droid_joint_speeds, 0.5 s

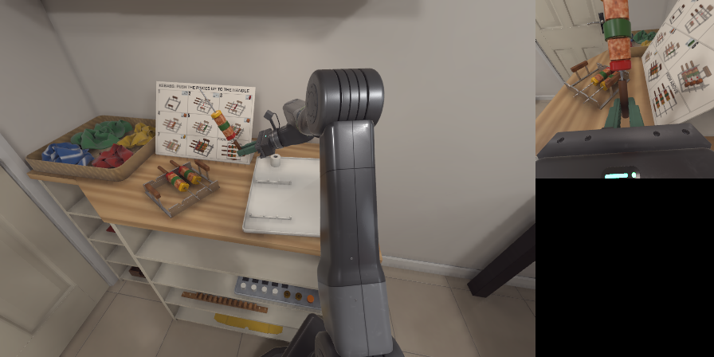R joints -45 46 61 70 73 78, 378 574 230, -51 76 -41, 83 56 0, 13. Torso joints 380. Base. Head 40 39. Camera -101 55 673, 60 49 -63, 64 -77 0

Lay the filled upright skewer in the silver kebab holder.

[0.00, 0.00, 0.00, 0.00, 0.00, 0.00, 1.00, 0.000, -0.099, 0.162, 0.000, 0.00, 0.00]
